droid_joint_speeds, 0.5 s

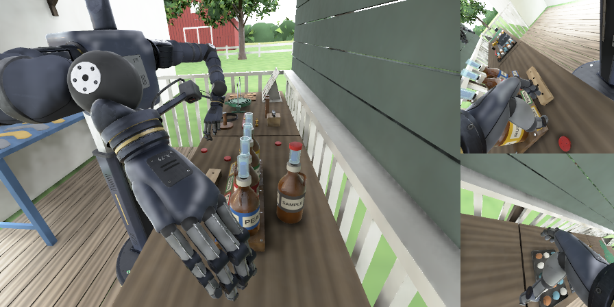R joints 91 65 -90 85 66 -62 44, 631 -440 347, 0 0 -100, 95 -30 0, 96, tips 15 -26 115, 21 120 115, 4 120 116, -13 121 113, -28 116 93. L joints 75 82 -113 133 90 -35 -47, 286 217 176, 0 0 -100, -8 100 0, 48, tips 15 -15 124, 24 -78 125, 6 -78 126, -10 -40 66, -22 -39 60. Torso joints 784. Base. Camera 753 -597 583, -37 80 -48, 92 39 -6

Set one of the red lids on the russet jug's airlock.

[0.00, 0.00, 0.00, 0.00, 0.00, 0.00, 0.00, 0.00, 0.000, 0.000, 0.000, 0.000, 0.000, 0.000, 0.000, 0.000, 0.000, 0.000, 0.000, 0.000, 0.000, 0.000, 0.000, -0.36, 0.18, -0.19, -0.34, 0.51, -0.15, -1.67, 0.50, 0.000, 0.000, 0.000, 0.000, 0.000, 0.000, 0.000, 0.000, 0.000, 0.000, 0.000, 0.000, 0.000, 0.000, 0.000, 0.000, 0.000, 0.000, 0.000]
